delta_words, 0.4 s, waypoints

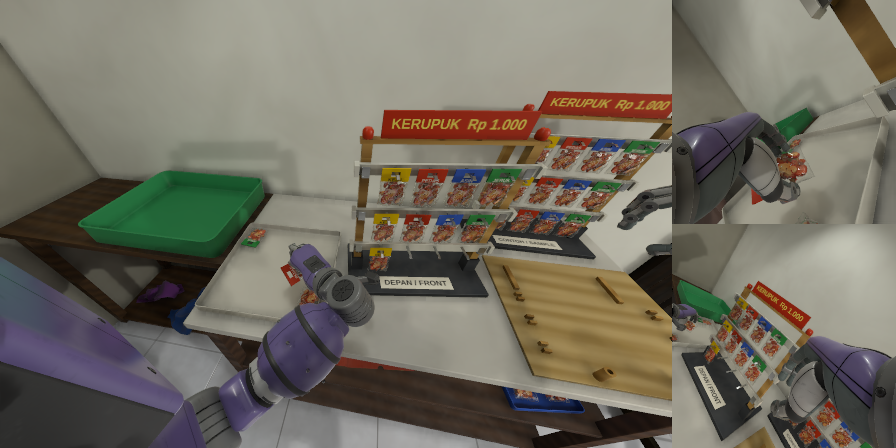R 462 228 245, -20 91 37, -44 -42 79, 30, tips 15 24 124, 21 69 125, 3 69 125, -12 70 121. L -84 463 378, -34 83 44, 53 56 -63, 48, tips 15 -15 124, 24 -78 125, 6 -78 125, -10 -41 61. Base. Head 29 40. Camera 1271, 0 64 76, 100 0 0

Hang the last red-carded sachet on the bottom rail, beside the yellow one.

R near 1 tipaway 0t500499500i500502500m500500500r499500501 L right 69 up 3 near 26 tipaway 1 cw 23 tipleft 23 close 15t500495500i499503500m500503500r500500501 B500500500 E500500
